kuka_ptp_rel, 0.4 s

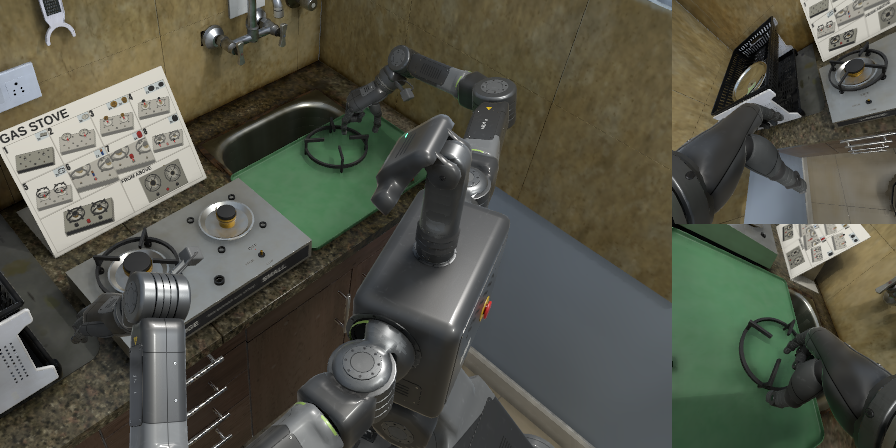R joints 87 87 -97 63 132 -63 -74, 398 -616 898, 0 0 -100, 80 60 0, 46, tips 15 5 124, 15 88 126, 6 43 74, -10 40 66, -21 39 59. L joints 89 75 -54 127 80 -93 48, 393 308 1112, 0 0 -100, -100 0 0, 96, tips 15 12 123, 21 -106 124, 4 -106 125, -13 -107 122, -28 -104 102. Torso joints 281. Base. Camera -129 724 2039, 27 -63 -72, -89 -45 6

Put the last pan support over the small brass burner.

R: PTP_REL {A1 -2.06, A2 -0.55, A3 -0.80, A4 -0.57, A5 2.22, A6 1.86, A7 -2.02}
